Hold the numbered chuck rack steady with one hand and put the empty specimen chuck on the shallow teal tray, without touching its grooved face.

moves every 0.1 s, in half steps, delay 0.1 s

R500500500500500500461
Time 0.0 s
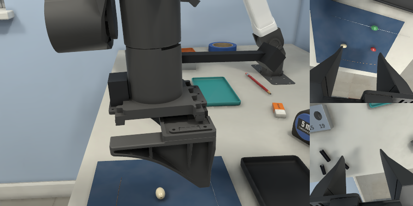C524 R508553471504600500505500400075 L516555323502600501505501400075

R499500492500498500500 L501500512502506504500
R494498479500492500500 L503500532503514508500
R487498461500484502500 L508498567509528517500
R483500438502476502500 L513496604514544525500
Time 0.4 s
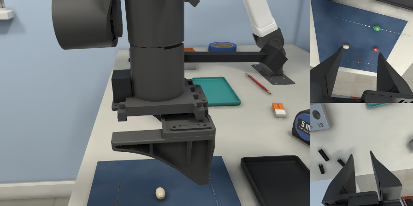C524 R507553469503600500508499400036 L516556327499600502500502400075

R483504422502472502500 L513498628515554531500
R483508416502470502500 L510500635517558534500
R485512416502468502500 L508506637517558534500
R489518417502470502500 L510510637517558534500
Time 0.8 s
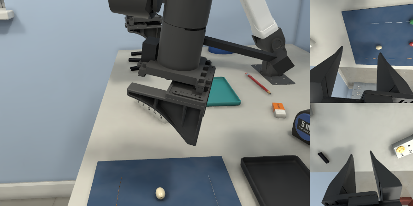C524 R504554454501600501526500403036 L518555350482597516465508407075

R493522417502470502500 L510514635517556532500
R497524417502472500500 L508516637517556532500
R499526420500474500500 L503520631515554531500
R498528426500476502500 L499524622513550529500
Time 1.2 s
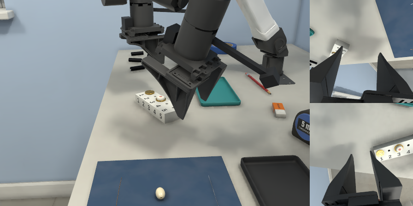C524 R503557441500600501541501409036 L519558373472591532436507424075

R501526442502482502500 L499522600512540523500
R502520458502488502500 L500520572509528515500
R500512476502492500500 L502516540503518506500
R499506488500496500500
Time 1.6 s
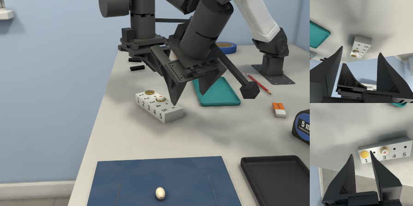C524 R504561429499600502552502415036 L518561393468582548417500444075

L504508504
hold
hold
R496506498 L495506506500502500500
R490510495500498500500 L489508513
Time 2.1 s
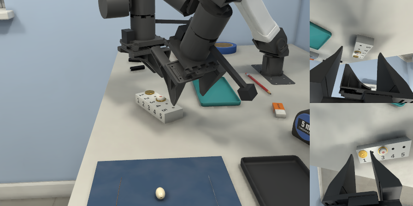C524 R503562428499600501553502415036 L518562394469582548416500446075

R485514491 L478514522502504502500
R479518488498496500500 L467520531502506504500
R477522486 L463528533501506506500
R479524488 L467538531502506504500
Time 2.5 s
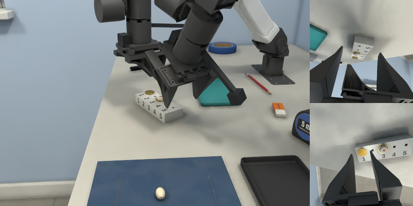C524 R500564427499600501554501416036 L514565398469582549415499448075

R481526490498498498500 L476544526
R487524493 L484544519502502502500
R490520495 L491536513
R496514500 L497524508
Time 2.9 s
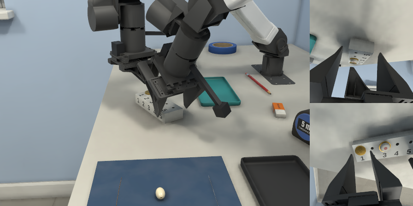C524 R497568425500600500555500416036 L510573402468580550414498449075

R496510500 L500518504
hold
hold
R498506502 L506508501498502498471
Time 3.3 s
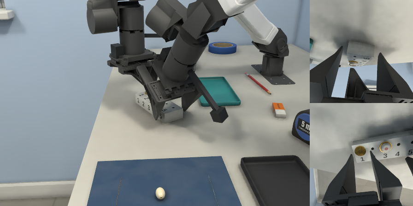C524 R497569425499600500555500416036 L509575402468580551414497449075

hold
L504508500
hold
hold
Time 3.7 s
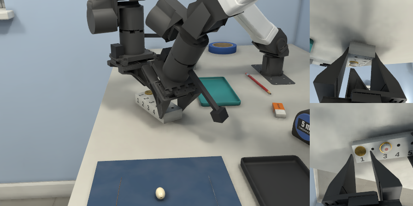C524 R497569425499600500555500416036 L509575402468580551414497450050

hold
R498514502500500498500 L504508500500502498495
R498520504500502496500
R498524504
R498522504
R500518502500502498500 L504508502
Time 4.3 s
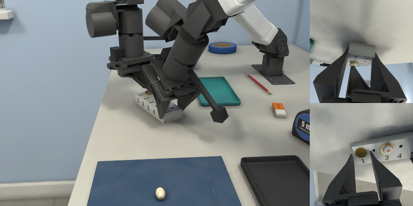C524 R497571425501600500554500416036 L509575402468580551414497450050

R500516500
hold
hold
R500512502500500498485
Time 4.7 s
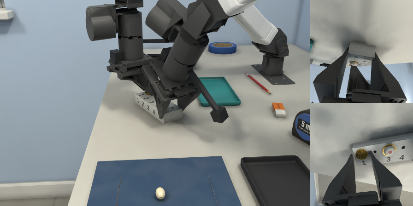C524 R496572425501600500554500416036 L509575402468580551414497450050

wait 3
R500508502
R500500502
R500492504
R498482502
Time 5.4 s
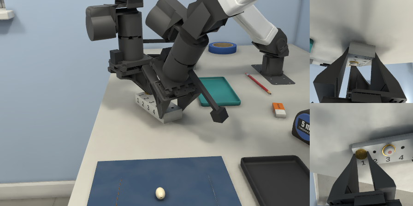C524 R497572425501600500554499416024 L509575402468580551414497450050

R500476502
R498470504
R500472502
R502476502
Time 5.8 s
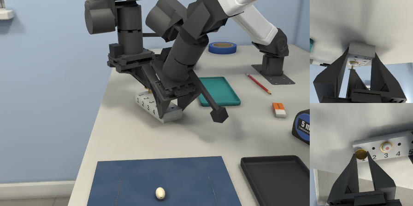C524 R497568425501600500554499416024 L509575402468580551414497450050

R502484502500502500500
hold
hold
R500500502500500500500
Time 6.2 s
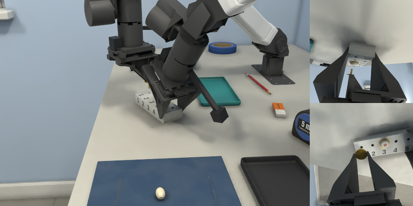C524 R497565425501600500554499416024 L509575402468580551414497450050

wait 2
R513492511500504500500
R528488521500510498500
R557484533501520492500
R581482541501530484500
R596484545502540476500
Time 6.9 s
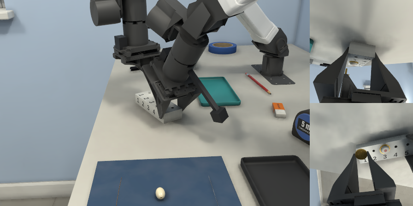C524 R502564429504600500549499413024 L509575402468580551414497450050

R603490539505546470500
R600496531507550468500
R598500527507552466500
R590504522505552468500
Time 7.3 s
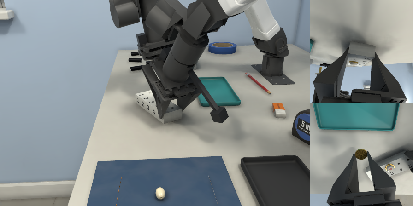C524 R520562436521598500522495403024 L509575402468580551414497450050

R583508517505552468500
R569512510504548472500
R554516505504544474500
R536514501502534482500
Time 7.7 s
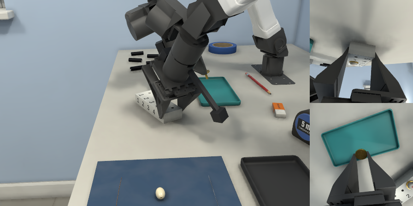C524 R536564439540591494488498401024 L509575402468580551414497450050

R522510500501522488500
R510502499501512494500
hold
hold
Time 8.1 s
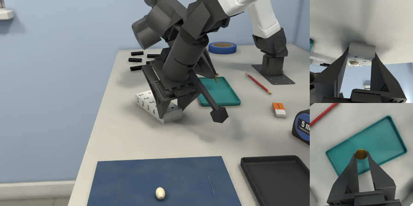C524 R541567440547587488473502404024 L509575402468580551414497450050

hold
R500508500498502498509
R500520500498502496500
R500528500499500494500
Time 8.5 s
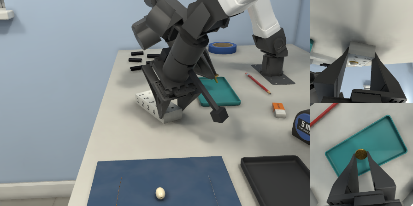C524 R540568440547587487472501404024 L509575402468580551414497450050

R500530500
R500526500498500496500
R500518500
R498512502
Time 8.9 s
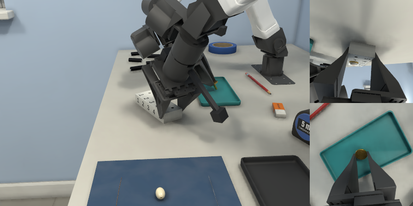C524 R540572440549586487472502404024 L509575402468580551414497450050

R496508502
R496508502
R494510501
R492510503500500500509
